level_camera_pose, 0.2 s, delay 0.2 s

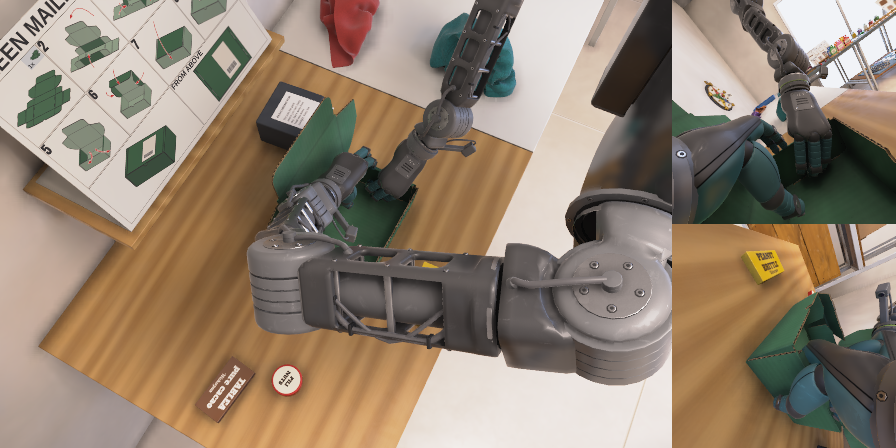R 56 1117 610, -39 87 31, -49 8 -86, 8, tips 15 36 124, 21 58 125, 4 59 125, -13 58 122. L 4 1061 585, 17 94 30, -45 34 -82, 75, tips 15 -2 124, 24 -91 126, 6 -93 125, -10 -40 66. Base. Camera 1138, -4 91 42, 100 4 0
R514779402461587531451508414008t500500500i500500500m500500500r500500500 L501765396517594530455534418075t500500500i500500500m500500500r500500500 B500500500

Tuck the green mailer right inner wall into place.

R514779402461587531450508414011t500499500i500503500m500501500r500501500 L501768395515595527455531416059i500502500m499513499
